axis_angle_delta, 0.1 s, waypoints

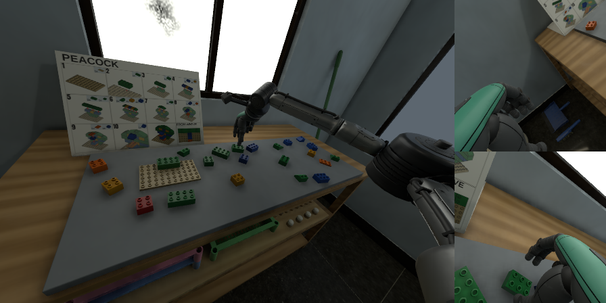R 705 -374 74, 0 -1 -100, 93 -37 0, 54, tips 15 12 124, 24 81 126, 6 81 125, -10 40 65, -22 39 59. L 401 419 218, -1 0 -100, -100 9 1, 53, tips 15 -13 125, 21 -81 125, 4 -81 126, -12 -82 122, -27 -84 109. Base. Head -28 12. Camera 260 -45 341, 71 -47 -52, -44 -88 18

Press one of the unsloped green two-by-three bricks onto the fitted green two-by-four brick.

right position: 0.1 -0.4 0.0; rotation: -0.67 -0.62 -0.41 0.4; gripper: 5.5; thumb: 0.0 0.0 0.0; index: 0.0 0.0 0.0; middle: 0.0 0.0 0.0; ring: 0.0 0.0 0.1; little: 0.1 0.0 0.0
left position: 0.0 0.0 0.0; rotation: -0.92 -0.15 0.36 0.4; gripper: 5.3; thumb: 0.0 0.0 0.0; index: 0.0 0.0 0.1; middle: 0.0 0.0 0.0; ring: 0.0 0.0 0.0; little: 0.0 0.0 0.0
base: 0.0 0.0 0.0
head: 0.5 -0.2
